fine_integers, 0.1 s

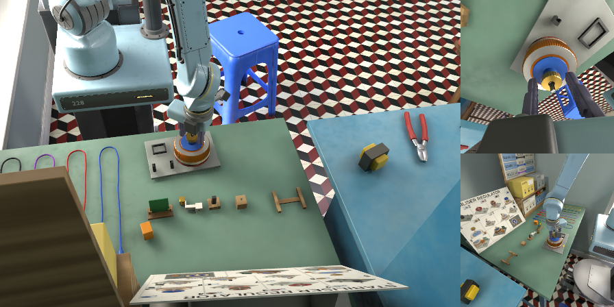R 388 254 81, 0 0 -100, -62 -79 0, 42. Base. Camera 1067 154 875, -61 16 -78, 20 98 5
38848,25417,8112,-29652,10267,-12,4171,0,0,0

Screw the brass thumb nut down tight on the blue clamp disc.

37910,25757,8113,-31254,2788,2,4170,-20,3,0
